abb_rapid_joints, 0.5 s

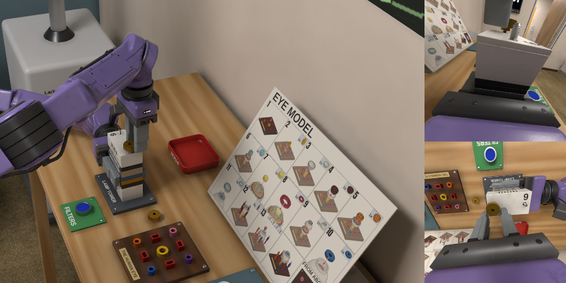R joints 123 9 57 67 -19 -99 68, 573 -49 163, -1 0 -100, -13 99 0, 29. L joints 49 29 122 81 122 56 -99, 555 -43 67, 3 -100 -7, -100 -3 0, 54. Torso joints 637. Camera 229 -1090 998, 36 71 -60, 91 -41 6
T_ROB_R: MoveAbsJ [123.3,9.4,57.2,66.9,-18.7,-99.2,67.8], vmax, fine, tool0;
T_ROB_R: g_MoveTo 28.6;
T_ROB_L: MoveAbsJ [48.9,29.2,121.7,80.7,122.3,55.8,-98.9], vmax, fine, tool0;
T_ROB_L: g_MoveTo 54.0;
Set_torso [637.1];

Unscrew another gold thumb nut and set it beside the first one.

T_ROB_R: MoveAbsJ [125.4,12.8,57.7,74.1,-20.6,-96.9,69.7], vmax, fine, tool0;
T_ROB_L: MoveAbsJ [49.0,29.0,121.7,80.2,122.3,56.1,-99.2], vmax, fine, tool0;
T_ROB_L: g_MoveTo 44.1;
